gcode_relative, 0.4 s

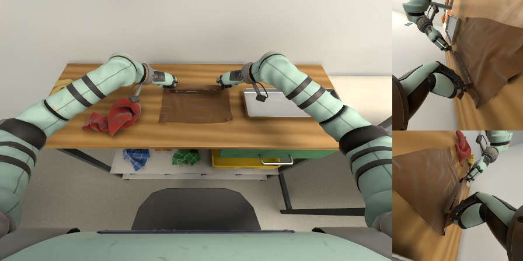R 566 -116 904, 47 3 -88, 10 99 8, 0, tips 14 35 103, 18 47 105, 4 47 104. L 564 105 903, 47 -3 -88, -11 99 -9, 0, tips 14 -37 102, 18 -48 105, 3 -46 103. Base. Head 0 55. Camera 126 0 1355, 47 0 -88, 0 -100 0

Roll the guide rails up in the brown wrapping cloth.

T1 G91 G1 X1.4 Y0.2 Z-0.2 A0.0 B-0.5 C0.0 S0.0
T2 G91 G1 X0.4 Y-0.1 Z-0.5
